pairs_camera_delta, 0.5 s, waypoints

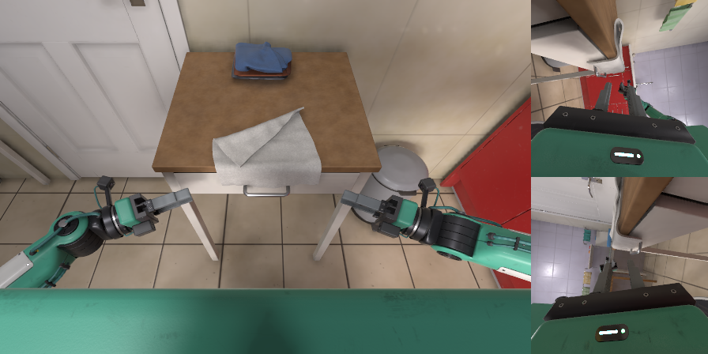R 179 46 562, -90 -33 29, 20 29 94, 30. L -172 42 557, 90 -33 27, 18 -28 -94, 30. Base. Head 0 56. Camera 1288, 0 -56 -83

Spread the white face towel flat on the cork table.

R: position x=+0 y=+2 z=+15 rotation rx=-27.9 ry=-11.3 rz=+11.9 | L: position x=+0 y=+1 z=+16 rotation rx=-28.3 ry=+11.6 rz=-11.1 | base forward=+0 left=+0 turn_left=+0.0 | head pan=+0.0 tilt=-0.1
